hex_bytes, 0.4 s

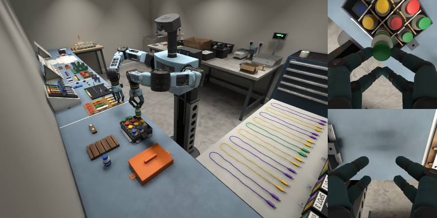R -378 620 1032, 0 100 0, -62 0 78, 41, tips 19 -29 131, 19 29 131, -19 28 131, -19 -28 131. L -202 583 888, 1 100 -1, -99 1 11, 23, tips 19 18 130, 19 -21 131, -19 -5 130, -19 6 130. Base. Camera 768, -2 57 82, 100 3 0

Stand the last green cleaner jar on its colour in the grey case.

800800800800800800A2A8008008008008008008008008008008008007238CD89C800800800EDD800800800800800800800800800800800800800800800
